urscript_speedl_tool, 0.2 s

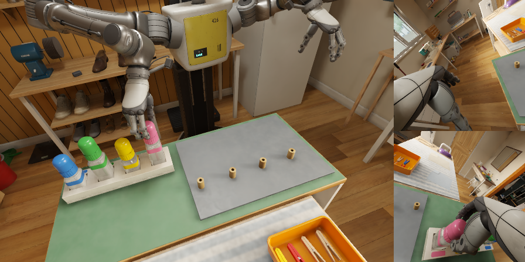R -188 389 467, 0 100 0, -18 0 -98, 49, tips 13 18 134, 26 84 135, 7 83 135, -11 44 71. L 413 317 738, 0 100 0, -67 0 74, 104, tips 9 10 133, 25 -112 135, 7 -113 135, -11 -113 131. Base. Camera 1413, -6 66 74, 100 9 0

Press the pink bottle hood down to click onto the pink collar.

speedl(in_tool([0.001, 0.001, 0.002, 0.00, 0.00, 0.00]), a=5) # right
rq_move(157) # right
set_thumb([0.005, 0.021, 0.000]) # right
set_index([0.000, -0.023, 0.000]) # right
set_middle([0.000, -0.019, 0.000]) # right
set_ring([0.000, 0.000, 0.000]) # right
speedl(in_tool([0.000, 0.000, 0.000, 0.00, 0.00, 0.00]), a=5) # left
rq_move(0) # left
set_thumb([0.000, 0.000, 0.000]) # left
set_index([0.000, 0.000, 0.000]) # left
set_middle([0.000, 0.000, 0.000]) # left
set_ring([0.000, 0.000, 0.000]) # left
set_base([0.000, 0.000, 0.00])
